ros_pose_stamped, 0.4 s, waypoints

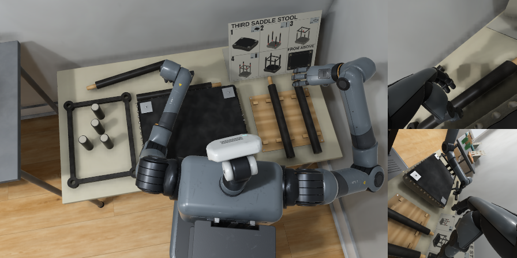R 501 -295 370, 37 -6 -93, -1 100 -7, 96, tips 17 -13 122, 29 106 123, 6 107 125, -18 107 121. L 599 240 76, -28 -7 -96, -92 -26 29, 48, tips 17 -14 124, 26 -79 125, 6 -79 124, -16 -80 121. Base. Camera -149 85 1550, 34 3 -94, 8 -100 0
right_pose: {position: {x: 0.5009, y: -0.2955, z: 0.3703}, orientation: {x: -0.010, y: 0.981, z: -0.032, w: 0.189}}
right_gripper: {position: 0.0960}
right_thumb: {thumb_x: 0.0168, thumb_y: -0.0127, thumb_z: 0.1219}
right_index: {index_x: 0.0291, index_y: 0.1060, index_z: 0.1235}
right_middle: {middle_x: 0.0056, middle_y: 0.1070, middle_z: 0.1246}
right_ring: {ring_x: -0.0180, ring_y: 0.1068, ring_z: 0.1211}
left_pose: {position: {x: 0.5993, y: 0.2396, z: 0.0762}, orientation: {x: 0.788, y: -0.598, z: -0.093, w: 0.113}}
left_gripper: {position: 0.0481}
left_thumb: {thumb_x: 0.0171, thumb_y: -0.0145, thumb_z: 0.1239}
left_index: {index_x: 0.0265, index_y: -0.0790, index_z: 0.1246}
left_middle: {middle_x: 0.0056, middle_y: -0.0792, middle_z: 0.1244}
left_ring: {ring_x: -0.0155, ring_y: -0.0797, ring_z: 0.1211}
base: {forward: 0.0000, left: 0.0000, turn_left: 0.000}

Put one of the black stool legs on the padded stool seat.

right_pose: {position: {x: 0.5009, y: -0.2957, z: 0.3700}, orientation: {x: -0.010, y: 0.981, z: -0.032, w: 0.189}}
right_index: {index_x: 0.0291, index_y: 0.1059, index_z: 0.1235}
left_pose: {position: {x: 0.5967, y: 0.2318, z: 0.0470}, orientation: {x: 0.786, y: -0.600, z: -0.093, w: 0.118}}
left_gripper: {position: 0.0486}
left_thumb: {thumb_x: 0.0171, thumb_y: -0.0155, thumb_z: 0.1239}
left_index: {index_x: 0.0264, index_y: -0.0785, index_z: 0.1248}
left_middle: {middle_x: 0.0056, middle_y: -0.0789, middle_z: 0.1245}
left_ring: {ring_x: -0.0158, ring_y: -0.0795, ring_z: 0.1211}
